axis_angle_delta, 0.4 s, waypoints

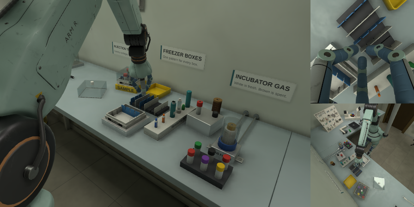R 547 284 100, 25 9 -96, 39 -92 1, 16, tips 0 -16 146, 13 8 146, -14 8 147. Base. Camera -43 -270 469, 68 56 -47, 65 -76 4

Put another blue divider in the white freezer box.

position: 3.0 0.7 -1.2; rotation: 0.06 -0.12 -0.99 19.4; gripper: 1.6; thumb: 0.0 0.0 0.0; index: -0.1 0.0 0.0; middle: 0.0 0.0 0.0
